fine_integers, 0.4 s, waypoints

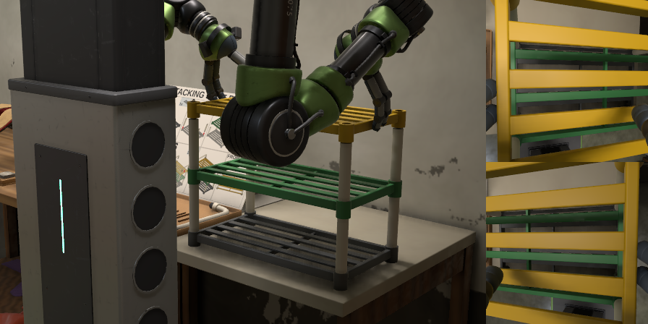R 386 -135 321, 29 28 -91, 9 -96 -27, 110, tips 0 -64 146, 12 63 147, -12 63 147. L 383 140 322, 30 -28 -91, -8 -96 27, 110, tips 0 64 146, 12 -63 147, -12 -63 147. Base. Camera -827 -894 541, 75 63 -22, 65 -76 1
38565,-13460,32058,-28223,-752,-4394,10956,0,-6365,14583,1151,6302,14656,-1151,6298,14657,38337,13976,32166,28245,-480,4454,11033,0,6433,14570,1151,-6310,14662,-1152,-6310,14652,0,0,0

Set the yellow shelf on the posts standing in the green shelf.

38567,-13150,31617,-28110,-803,-4378,9449,0,-6365,14586,1152,4950,14857,-1152,4848,14857,38183,13635,31585,28135,-539,4439,9551,0,6350,14526,1152,-4955,14863,-1152,-4857,14853,9,0,-1
